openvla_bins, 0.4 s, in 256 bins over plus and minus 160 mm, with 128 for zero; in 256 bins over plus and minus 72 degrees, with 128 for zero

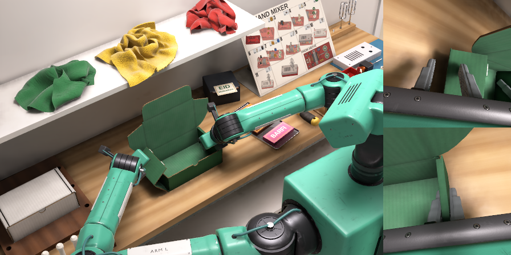R 50 54 1730, -31 26 91, 81 -43 40, 9. L -177 128 1591, 2 8 100, 69 -72 4, 40. Base. Camera 1211, -6 -75 -66

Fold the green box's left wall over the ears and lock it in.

128 128 128 128 128 128 15 164 109 146 134 125 126 94 128 128 128
